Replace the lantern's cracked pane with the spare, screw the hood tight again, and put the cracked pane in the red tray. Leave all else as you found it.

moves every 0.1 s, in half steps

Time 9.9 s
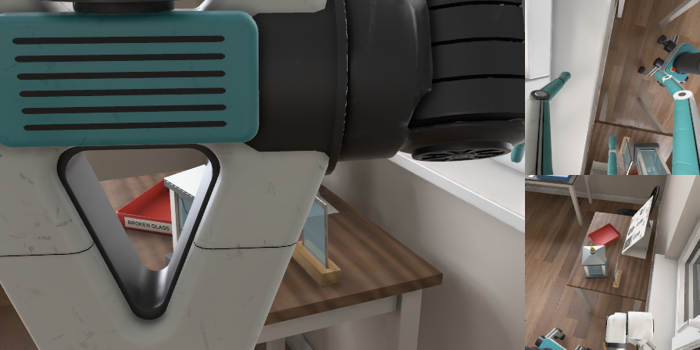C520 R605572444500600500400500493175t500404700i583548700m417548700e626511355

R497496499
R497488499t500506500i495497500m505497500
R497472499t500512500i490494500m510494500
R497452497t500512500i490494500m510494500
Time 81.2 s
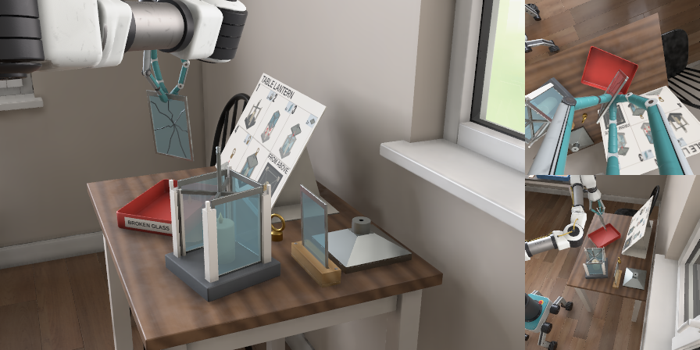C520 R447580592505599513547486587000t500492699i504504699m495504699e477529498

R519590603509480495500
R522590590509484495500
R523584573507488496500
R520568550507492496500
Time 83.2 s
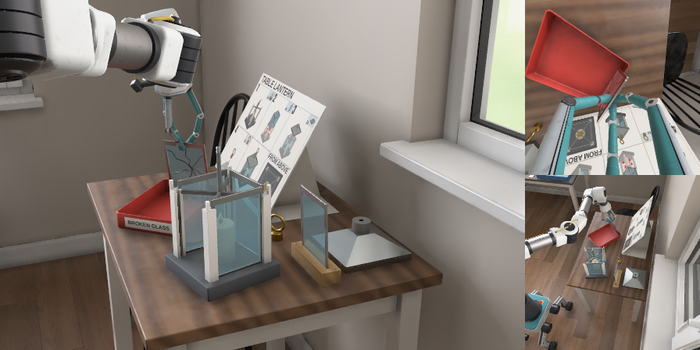C520 R452613613508597522531477592000t500492699i504504699m496504699e460540504

R499498496t499515494
Rt499515495
Rt499515495
Rt499515495
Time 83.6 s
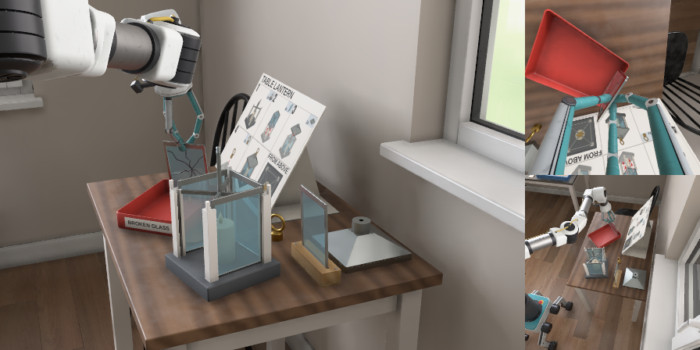C520 R452614613508597522531477592000t500492699i504504699m495504699e460540504

Rt499515494m515489492
R498496494t499508498i493494497m508495497
R497498490t500501500i500500501m500500501
R495500485t500499500i501500500m499500500
R492504475502500499500t500499499i501500499m499500499
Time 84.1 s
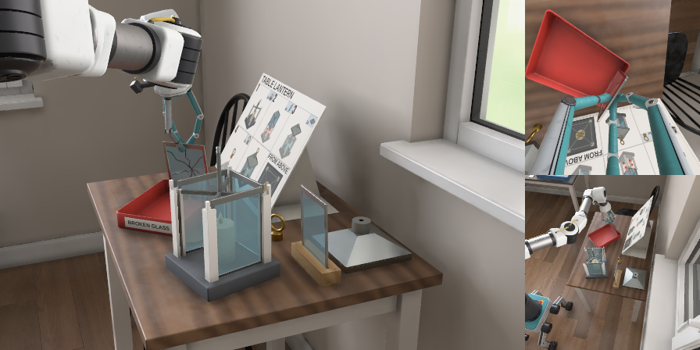C520 R452614612508597522531477592003t500490700i505505700m494505700e461541504

R489510466t500498499i502500499m498501499
R484516455504500499500t500498500i502501500m497501500
R481526445504502499500t500492500i509504500m491504500
R479534438506502498500t500487500i513507500m488506500
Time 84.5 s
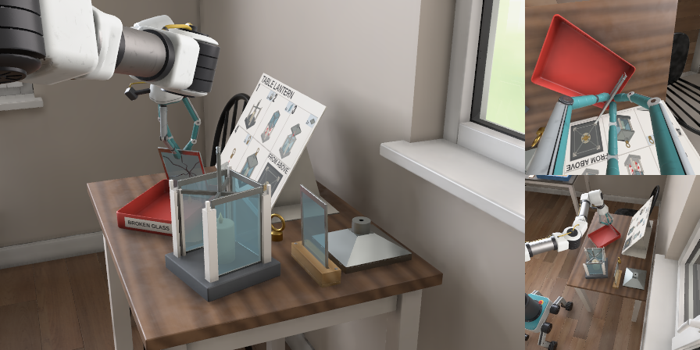C520 R450617606509597524531475592012t500486699i509506699m490506700e469544499

R478546436t500484500i515508500m485508500
R477554438504502501500t500487500i513507501m487507500
R478562444504502501500t500491500
R481566452506502498500t500495500
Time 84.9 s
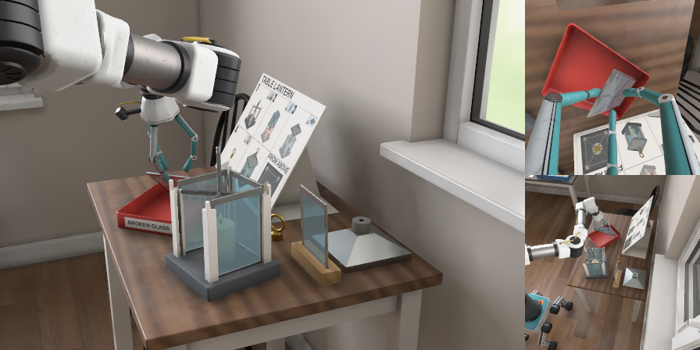C520 R446626597510596526532472590050t500467700i526515700m474515700e477549493

R486568460e514524479
R489566470504502499500
R492562480504502499500t500501500
R496554487t500502500
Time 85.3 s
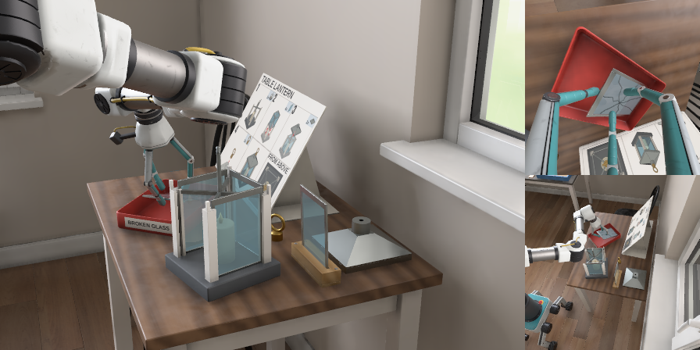C520 R445637592511595529533469589053t500464700i527516700m473516699e479553490

R498544492504500499500
R499532496t500502500
R498522494t500503500
R497508490
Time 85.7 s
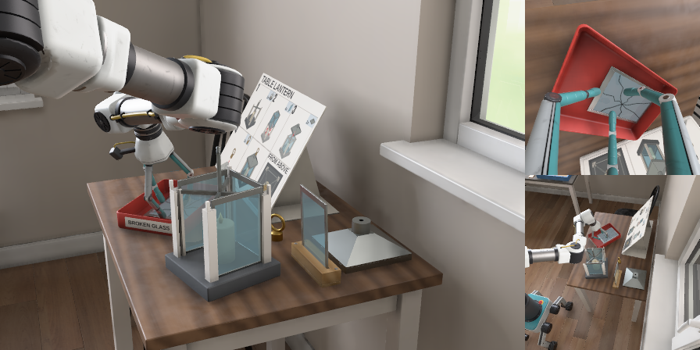C520 R444644591511595530533468589051t500467700i527516700m473516699e479556489

R496502487
R493498483
R492498481
R492496481
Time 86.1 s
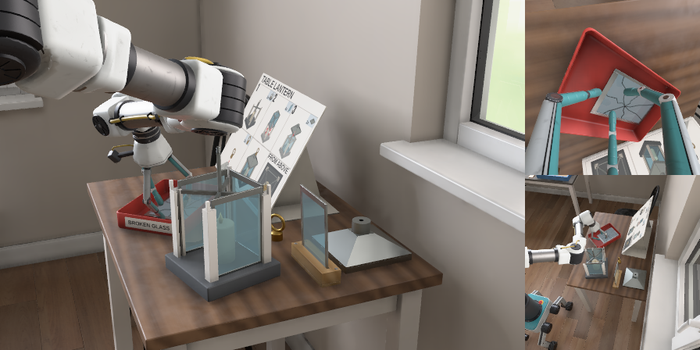C520 R444644589511595530533468589050t500469700i527516700m473516699e480556488

R495496483
hold
hold
hold
hold
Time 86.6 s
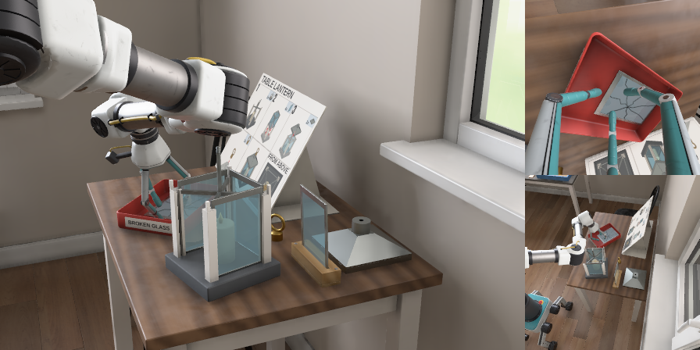C520 R443644587511595530533468589050t500469700i527516700m473516699e481556487

R497474499t500502500i498499500m502499500
R501452497501502502500t500506498i492495498m507496498
R515430495499506504500t500502500i498499500m502499500
R537422491497512505500t500503499i496498499m503498499
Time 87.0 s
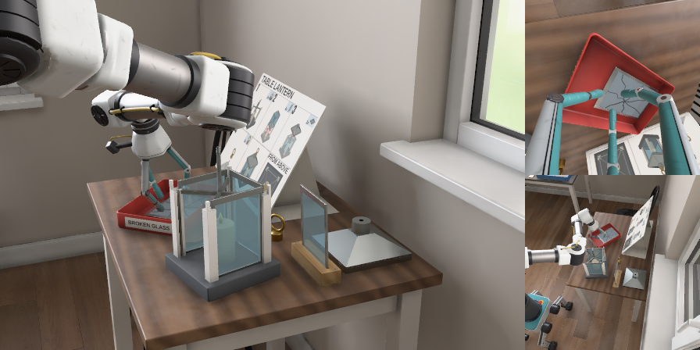C520 R444639587511595530534468589040t500473699i522513699m477513698e483554487

R564416484494522508500t500499501i503501501m498501501e544452486
R587414477492530513500
R601418469488538516500
R605424461486542517500
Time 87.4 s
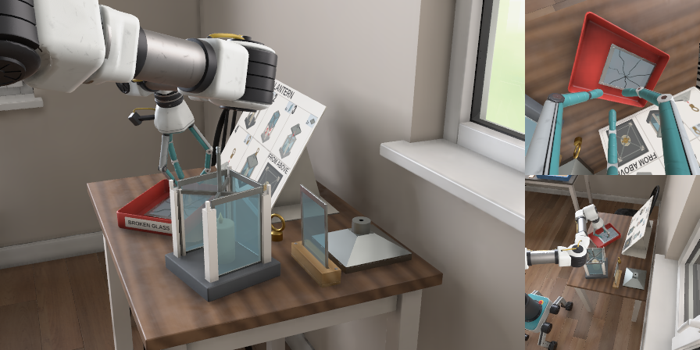C520 R456626584509596525548474583043t500472700i524514700m476514699e491546484

R603432455486544515500
R600436452486544515500
R599442446485544513500
R598446444485544513500
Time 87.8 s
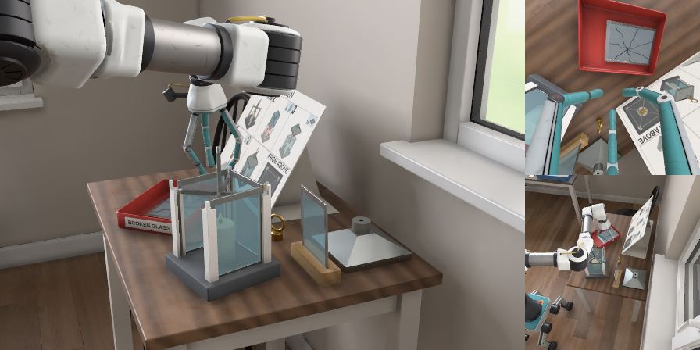C520 R475615575505599514572486568043t500472700i525514700m475514699e500538477

R600450438485544511500
R602452431484544509500
R604452424484544509500
R604456415485540507500
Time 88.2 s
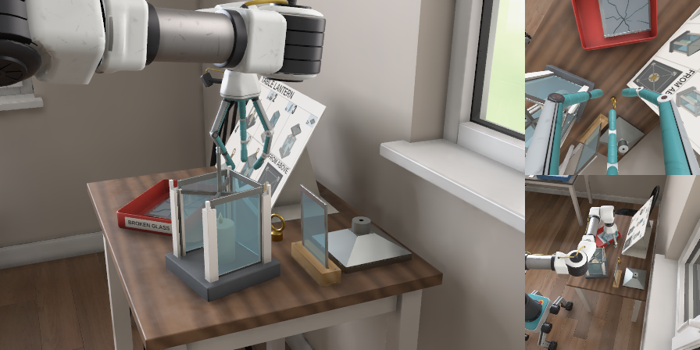C520 R492607563502600505587496549043t500472700i525514700m475514699e507531470

R602458410489532505500
R600464404490522503500
R596468397494514502500
R590474392
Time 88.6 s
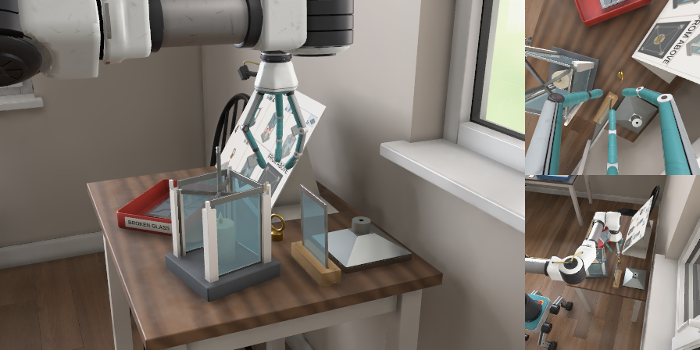C520 R509602548500600500593500537043t500472700i525514700m475514699e515520457

R585482388
R576490388e525426413
R561500399
R542510420
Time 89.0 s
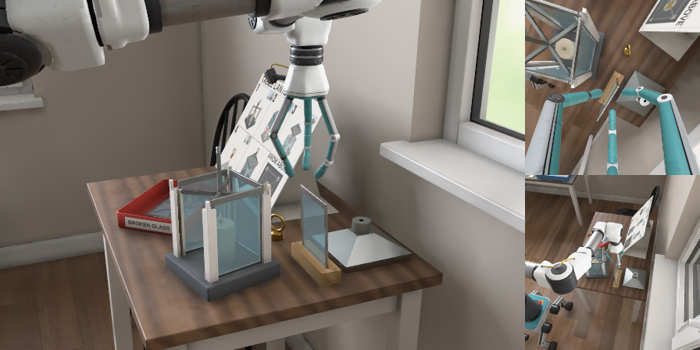C520 R521601531500600500593500537043t500472700i525514700m475514699e520507441

R524518449
R511520474
R503516489
R499510496
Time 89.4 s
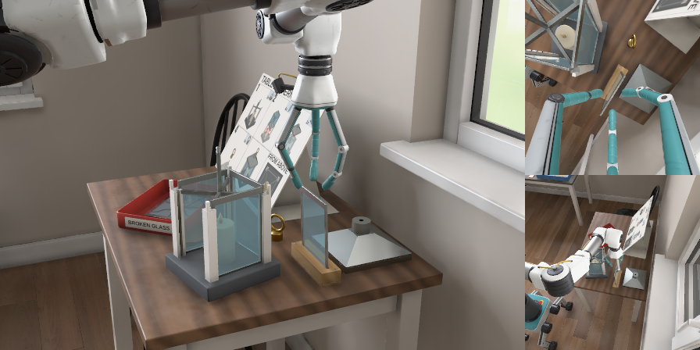C520 R523604526500600500593500537043t500472700i525514700m475514699e521503437

R499504496
hold
hold
hold
R501514496t500503500i497499500m502499500
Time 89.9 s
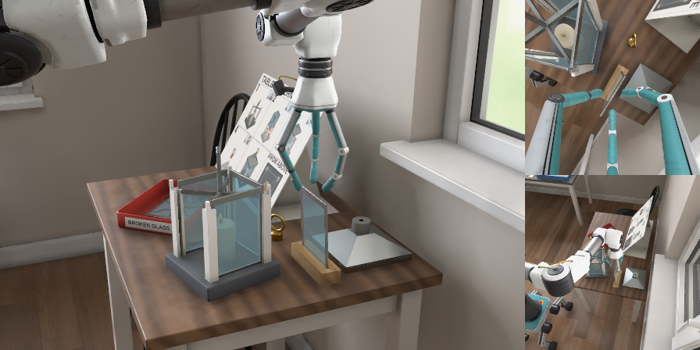C520 R523605526500600500593500537043t500472700i525514700m475514699e521503437

R503532495t500508500i495498500m507496500
R503538497t500505500i495498500m509495500
R501532497t500505500i495497500m504498500
R499520498t500504500i495497500m503498500
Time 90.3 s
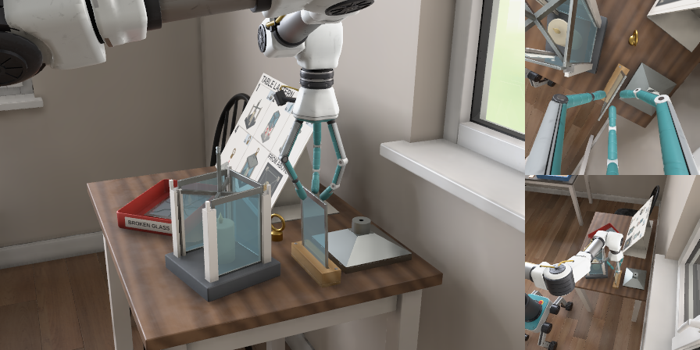C520 R524611526500600500593500536029t500479700i519511700m483510699e521505439

R499512496t500504499i495497499m504498499
Rt500501500i498499500m501499500
hold
hold
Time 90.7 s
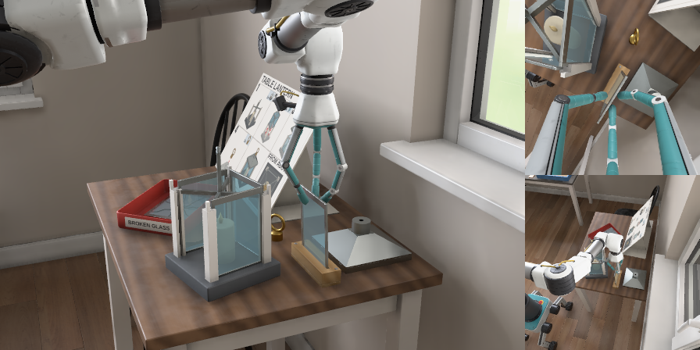C520 R524613526500600500593500537023t500482699i515509700m484509699e521505439

hold
Rt500505500i495497500m504498500
hold
Rt500505500i495497500m504498500
Rt500505500i495497500m504498500
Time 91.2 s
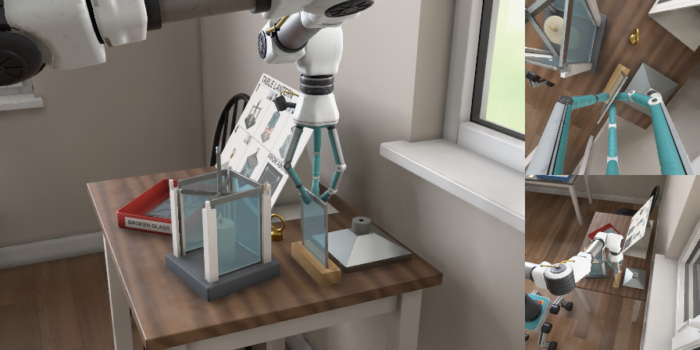C520 R524613526500600500593500537012t500488699i510506700m489506699e521505439

Rt500505500i495497500m504498500
Rt500505500i495497500m504498500
Rt500500499i500499500m504498500
Rt500500499m504497500
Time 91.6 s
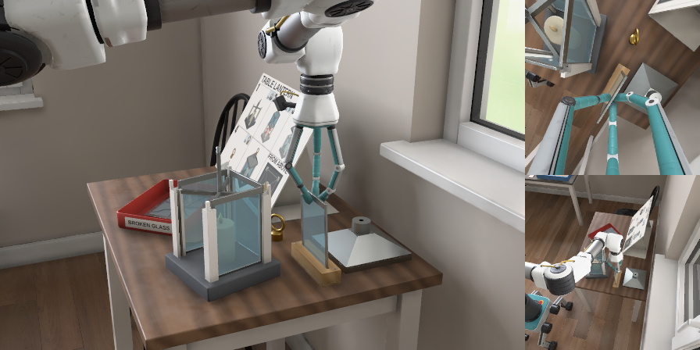C520 R524613526500600500593500537006t500490700i507505700m493505700e521505439

Rm504497500
Rt500501500i497498499m501499499
Rt500506498i491495496m507495496
Rt500511496i485491493m513492493
Rt500514494i483490492m516490492
hold
R502488499
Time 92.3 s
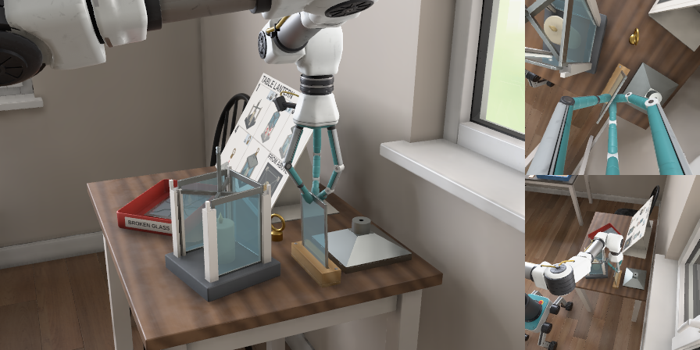C520 R524613526500600500593500537000t500491698i504503699m496503698e521505439

R509476501t500512496i485490493
R511462503i484490493
R506450500
R499430498
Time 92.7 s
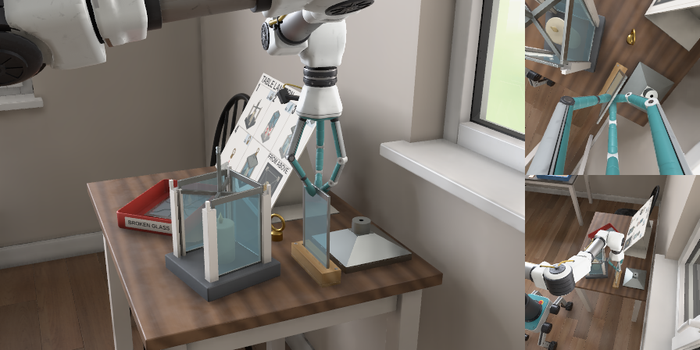C520 R526608526500600500593500537000t500491698i504503699m496503698e521504438

R495408497500498500500i484490492
R486384496500496500500
R477370493500494500500
R462364491500492500500
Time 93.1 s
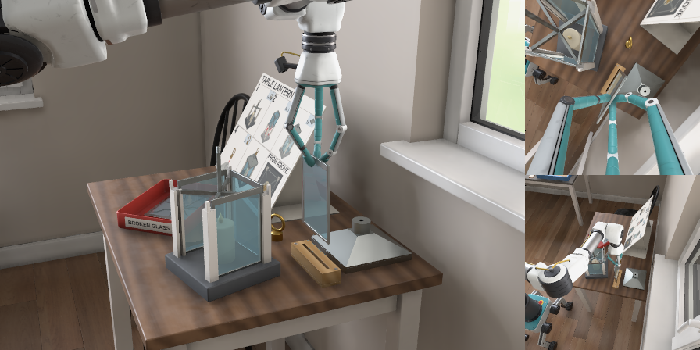C520 R524592526500600500592500538000t500491698i504503699m496503698e521501435

R450362488500492500500
R439366485500490500500e501498491
R428370485498490501500
R419378481498488501500
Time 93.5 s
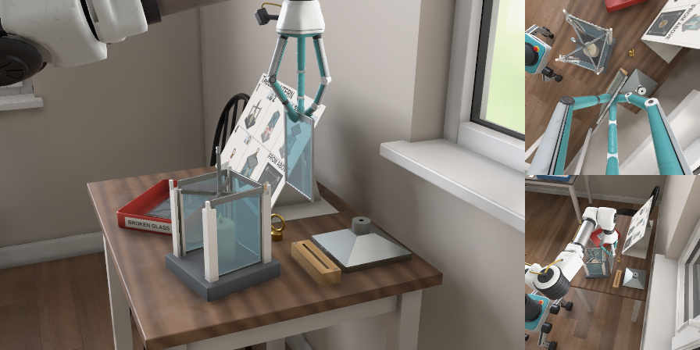C520 R517573525500600500591500542000t500491698i504503699m496503698e521498431

R411384482498488501500
R401392478498488501500
R393400479500488500500e496506528
R384412477500488500500e493490525
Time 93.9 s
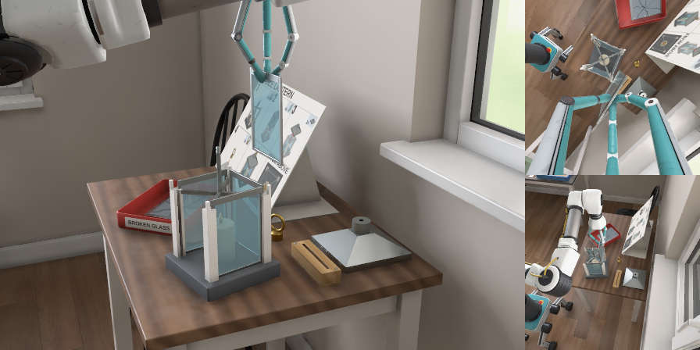C520 R502554522500600500588500548000t500491698i504503699m496503698e521499434

R377426475500490500500e487470527
R375452474499490503500e485456519
R379482475499490503500e483448514
R395522478499492503500e482442503
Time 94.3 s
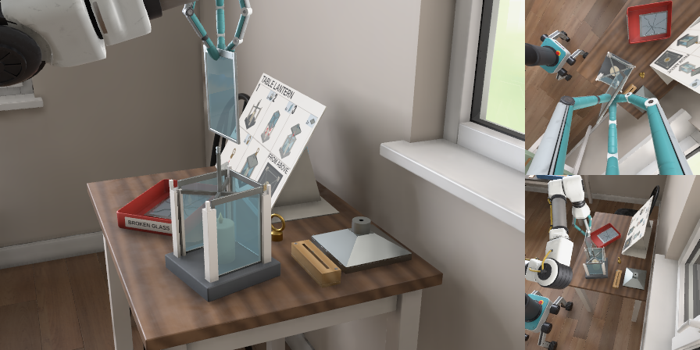C520 R480543518501600500584499554000t500491698i504503699m496503698e519494438

R415564482499492503500e489462499
R440590487
R464600492501494502500
R482586495
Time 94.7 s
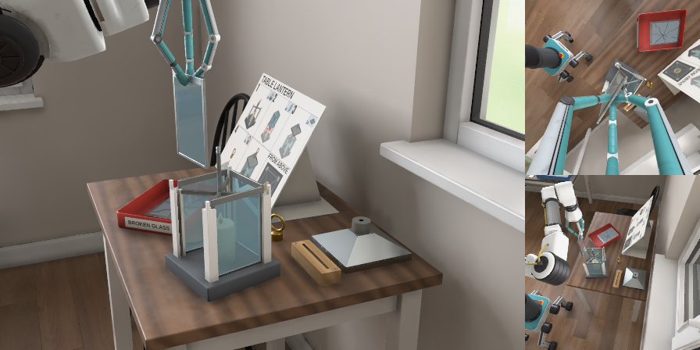C520 R469556516501600499582500557000t500491698i504503699m496503698e517490439

R492560496
R497534497
R497516497
hold
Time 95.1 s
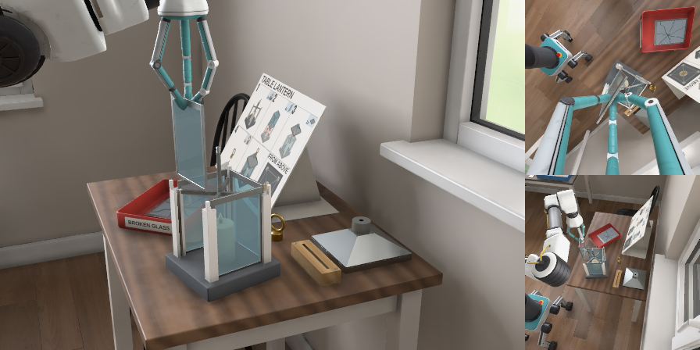C520 R468564516500600500581500558000t500491698i504503699m496503698e517490439

R497502499
hold
R499498496
hold
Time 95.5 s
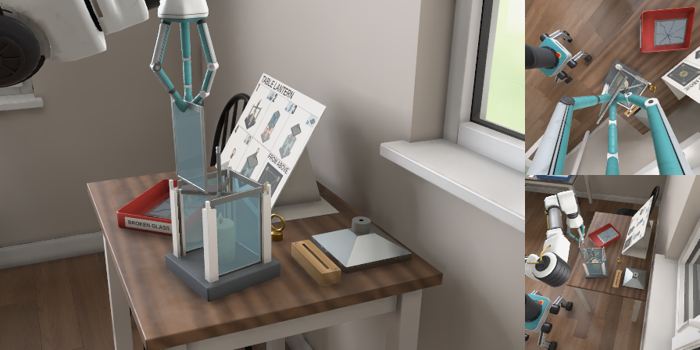C520 R468565516500600500581500558000t500491698i504503699m496503698e517490439

hold
R497502497
R496510495500498500500
R496516495
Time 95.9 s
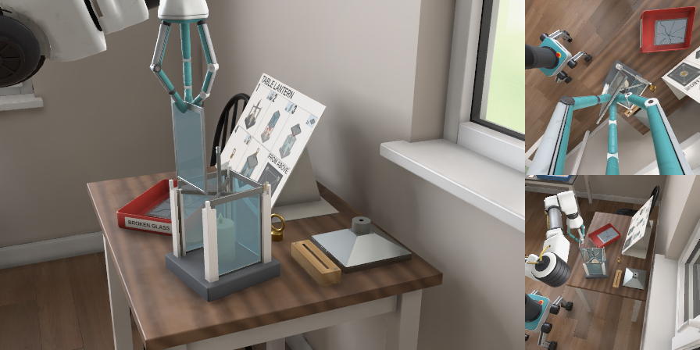C520 R468566516500600500581500558000t500491698i504503699m496503698e517490438

R497518497
R497516497
R497514497
R497512497
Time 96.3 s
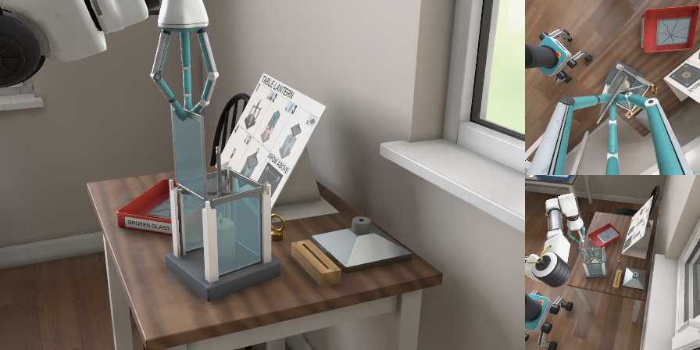C520 R468569515500600500581500559000t500491698i504503699m496503698e517490438

hold
R497502499
hold
hold
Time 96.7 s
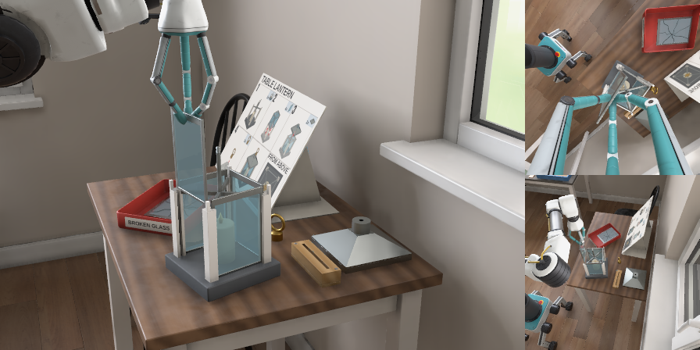C520 R468571516500600500581500559000t500491698i504503699m496503698e517490439

hold
hold
R496496499
hold
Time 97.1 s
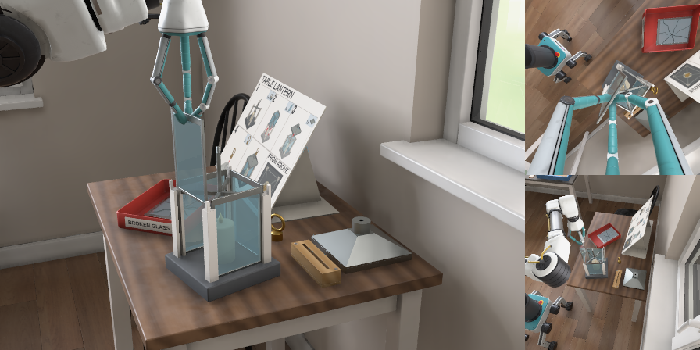C520 R468571516500600500581500559000t500491698i504503699m496503698e517491439

R496498499
R497500499
hold
R497502499
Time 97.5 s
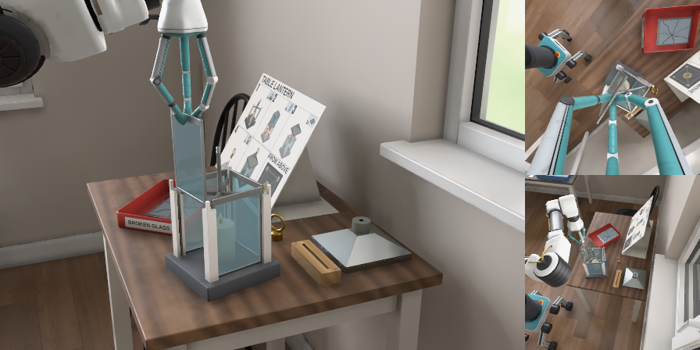C520 R467571516500600500581500559000t500491698i504503699m496503698e517491439

hold
R497502497
R499502496
R499504496
